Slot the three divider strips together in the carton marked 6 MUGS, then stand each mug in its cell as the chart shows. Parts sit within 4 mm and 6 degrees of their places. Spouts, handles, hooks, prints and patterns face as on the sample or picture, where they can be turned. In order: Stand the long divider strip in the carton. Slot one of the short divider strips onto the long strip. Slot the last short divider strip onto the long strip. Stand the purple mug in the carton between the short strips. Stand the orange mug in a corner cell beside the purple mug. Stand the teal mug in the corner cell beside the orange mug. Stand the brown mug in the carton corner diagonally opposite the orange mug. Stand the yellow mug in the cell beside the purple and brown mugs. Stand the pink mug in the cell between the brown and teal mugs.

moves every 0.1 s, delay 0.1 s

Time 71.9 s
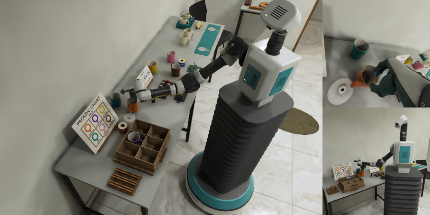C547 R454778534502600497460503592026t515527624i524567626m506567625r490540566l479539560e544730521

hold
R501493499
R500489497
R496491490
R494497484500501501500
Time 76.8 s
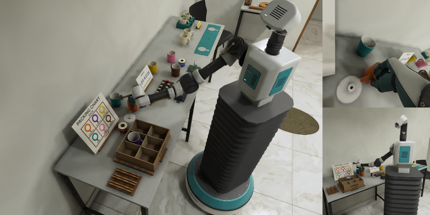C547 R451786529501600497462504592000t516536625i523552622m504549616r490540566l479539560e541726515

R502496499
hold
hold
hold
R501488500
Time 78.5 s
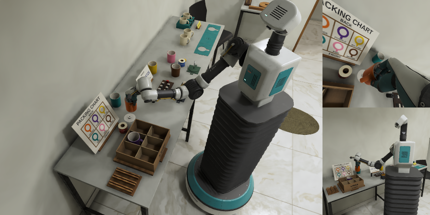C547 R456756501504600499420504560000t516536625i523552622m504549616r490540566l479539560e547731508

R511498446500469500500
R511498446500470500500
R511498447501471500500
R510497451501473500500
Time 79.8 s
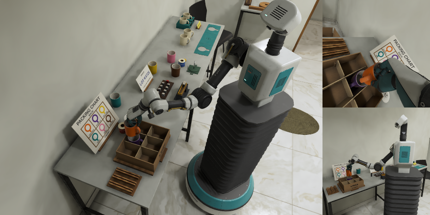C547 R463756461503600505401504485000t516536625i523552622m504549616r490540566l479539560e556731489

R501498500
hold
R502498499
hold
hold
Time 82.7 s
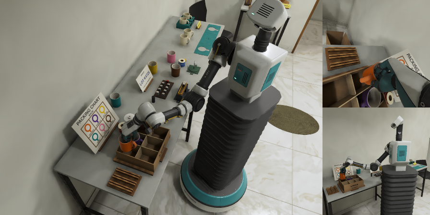C547 R457762439502600508405504470000t515536625i523553622m504550616r490540566l479539560e546732484

R502515500
R502521500
R502523500
R502524500
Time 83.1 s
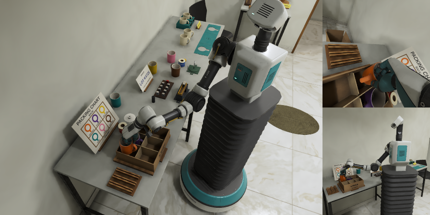C547 R457770439502600508405504470000t515536625i523553622m504550616r490540566l479539560e547733485

R502523500
R502522499
R502516499
R502510500
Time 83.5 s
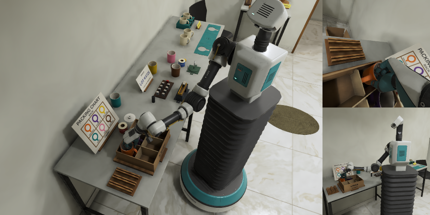C547 R458781439502600508405504471000t515536625i523553622m504550616r490540566l479539560e548735486

R501503500
R502500500
hold
hold
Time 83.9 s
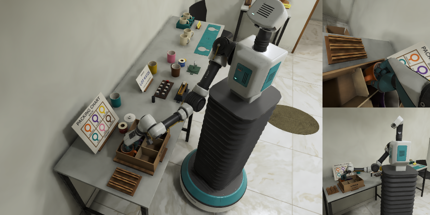C547 R458784439501600508405504471000t515536625i523553622m504550616r490540566l479539560e548735486

hold
R501502500t497505499i499494498m501494497
R501505500t500501500i500499500m500499500
R501503500t500498500i500502500m499502500
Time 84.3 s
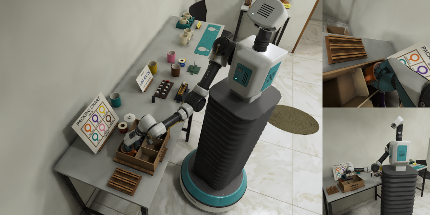C547 R458785439501600508405504471001t515535625i523553622m504549616r490540566l479539560e548735486

Rt500498499i500505500m499506501
Rt500498499i500505500
R501498500m500501500
R501491500t500496500i500500501m500499502
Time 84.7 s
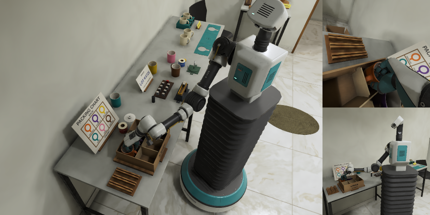C547 R458786439501600508405503471008t515532625i523556622m504553617r490540566l479539560e547735486

R502481500t500497500i501502502m501503505
R502469500t500499499i501504502m501507506
R500462504i500505502m501508505
R495464518500502500500i500504501m502506503
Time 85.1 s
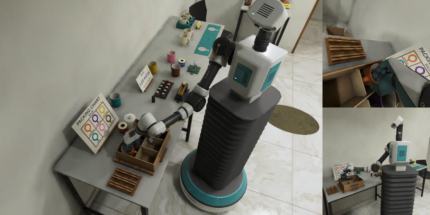C547 R458779439501600508404503471014t515529625i524559624m504556622r490540566l479539560e548735486

R491474534500504499500m502504502
R488486545500504499500
R486494549499505500500
R486497551499505500500
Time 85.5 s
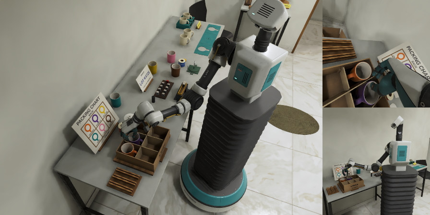C547 R454769451502600507403504474018t515530624i524563625m506563625r490540566l479539560e545737493

R486498550499505500500
R486498551499506500500m500501500
R487498550499506500500
R486497550499505500500
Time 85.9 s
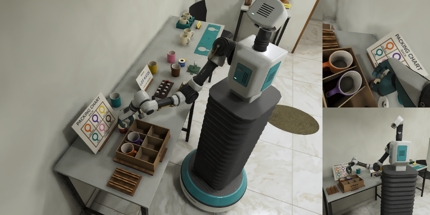C547 R448769473503600505402503482019t515530624i524563625m506563625r490540566l479539560e540740509

R486498550500505500500
R486498551500505500500
R486498551499505500500
R486498551499505500500
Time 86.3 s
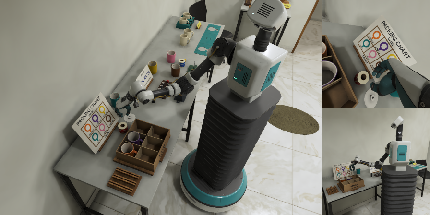C547 R441768494503600504401504489019t515530624i524563625m506564625r490540566l479539560e535738527

R486498551499506500500
R487498550499506500500
R487498550499505500500
R486497551499505500500
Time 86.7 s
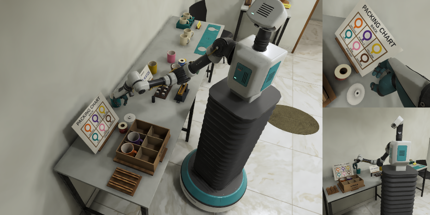C547 R434768518504600502400504498019t515530624i524563625m506564625r490540566l479539560e531731549

R486498549499505501500
R488498545500505501500
R490498539500504500500
R493497529500503500500
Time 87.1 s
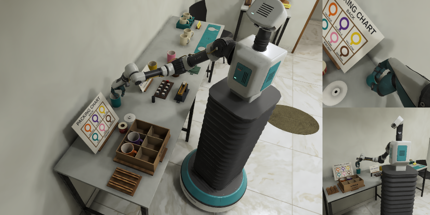C547 R429768536504600500400504504019t515530624i524563625m506564625r490540566l479539560e530725557

R496498518500502500500
R499498509
R500498502
hold
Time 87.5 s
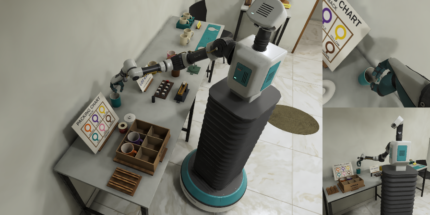C547 R427768545504600500400504508019t515530624i524563625m506564625r490540566l479539560e529722561

hold
hold
hold
R501504499500501501500t500497500i500504500m500503500
R500510499
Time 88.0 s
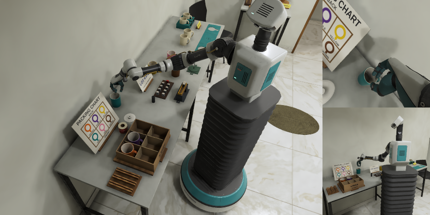C547 R426768545504600500400504508019t515530624i524563625m506564625r490540566l479539560e529722561

R499516499
R498519499500501500500
R499516499
R500511500
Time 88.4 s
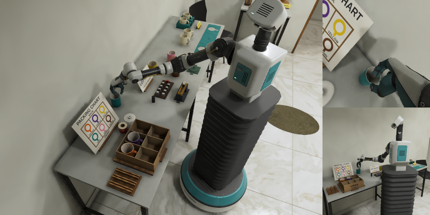C547 R426775545504600500400504509025t515527624i524567625m506567625r490540566l479539560e529724557

R501504500500500501500
hold
R501498500
R501498500
